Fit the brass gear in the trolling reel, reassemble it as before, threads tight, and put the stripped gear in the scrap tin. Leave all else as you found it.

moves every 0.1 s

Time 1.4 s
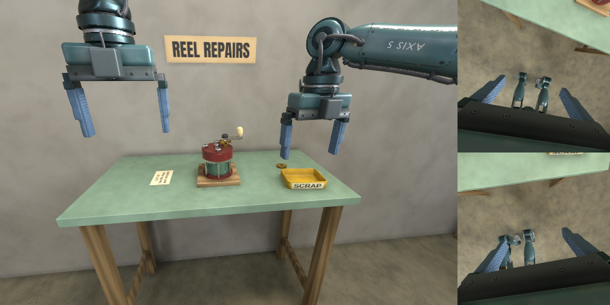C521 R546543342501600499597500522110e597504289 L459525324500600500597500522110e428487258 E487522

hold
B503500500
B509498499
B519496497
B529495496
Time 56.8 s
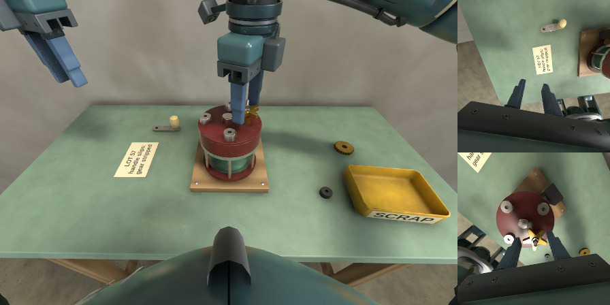C545 R509551319501600499549500587057e580513302 L433539326500600500592500460034e387506271 E500546

hold
R500500500500504500500
R500500501500524500500
R501500501500544500500e503489495
R501500501501553500500
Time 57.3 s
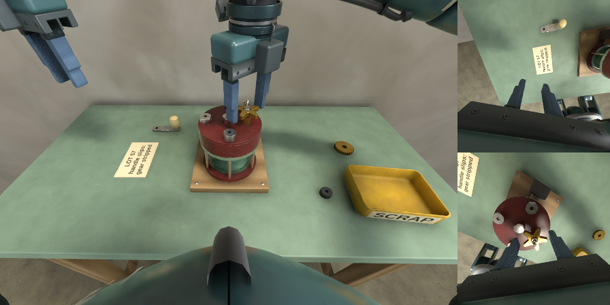C545 R510551320501600499582500557060e580511301 L433539326500600499592500460034e387507271 E500546

R501500501501555500500
R501500501500555501500
R500500501500555501500e501489494
R500500500500555500500
R500500500500555500500
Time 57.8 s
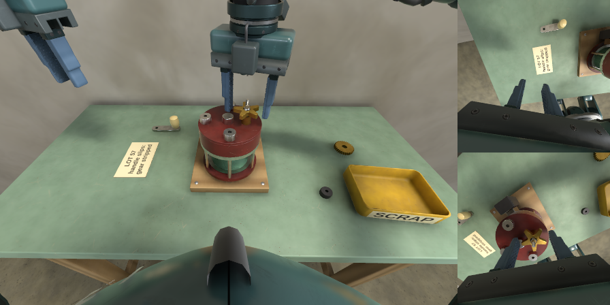C545 R510551320501600499594499467060e581505298 L433539326500600499592500461034e387506271 E500546

R500500500500555500500e500487493
R500500500500554500500
R500500501501554500500
R500500502501551500500e498487493
R500500502500532500500
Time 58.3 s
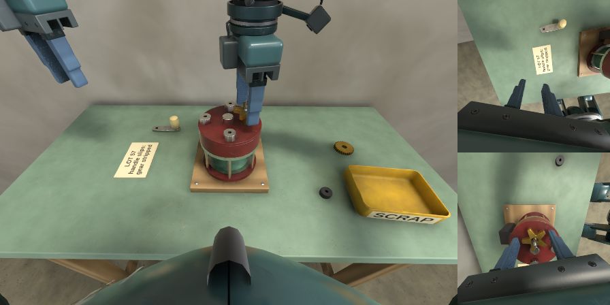C545 R510551320501600500515500401060e580499294 L433539326500600500592500460034e387507271 E500546

hold
hold
R500500500500500500500
hold
hold
R500500500500500500460
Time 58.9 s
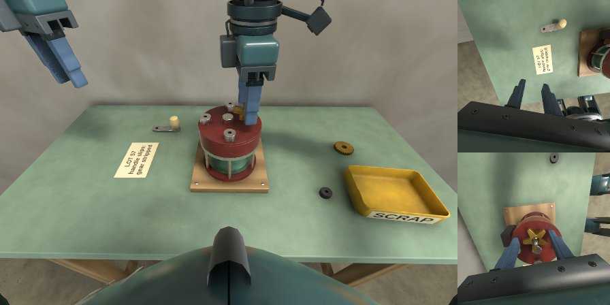C545 R510552321501600499511499401059e580498294 L433539326500600499592500460034e387507271 E500546

R500500500500500500460
R500500500500500500460
R500500500500500500460
R500500500500500500490
R500500500500500500490
R500500500500496500490
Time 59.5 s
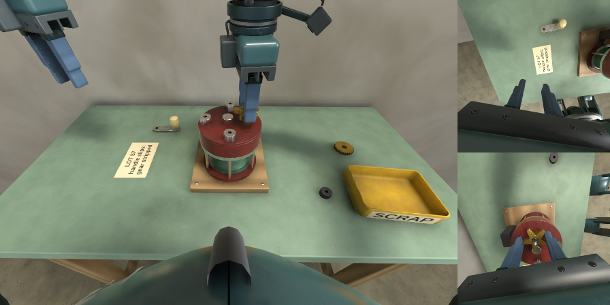C545 R510552321501600499511499401044e580498294 L433539326500600500592500460034e387507271 E500546

R499500500500478500500
R498500500500459500500
R498500499500451500500e501510506
R498499499500450500500
R498499498499449500500
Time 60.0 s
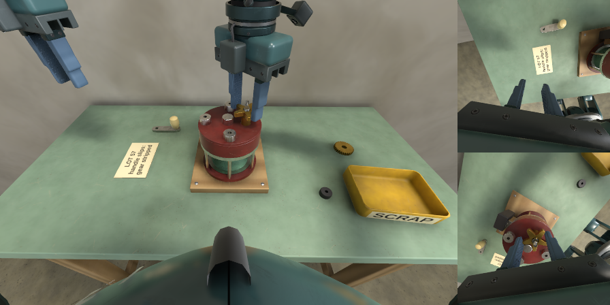C545 R509552320501600500573499432044e580503297 L433539325500600500592500460034e387507270 E500546

R499499498499449500500
R499499498499449500500e500509504
R499498498499449500500
R499498498499449500500
R500497498500449500500
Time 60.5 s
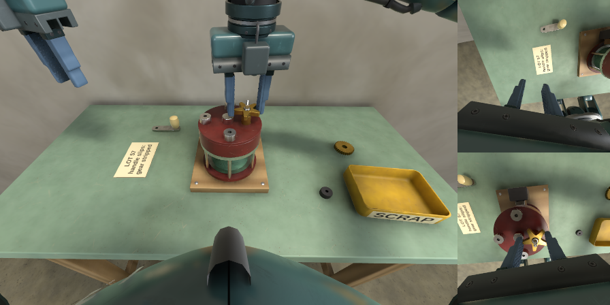C545 R509551320501600500598499522044e580509300 L433539325500600499592500460034e387506270 E500546

R500496498500450500500e498507504
R500495498500453499500e498505503
R500495498500470500500e499502501
hold
hold
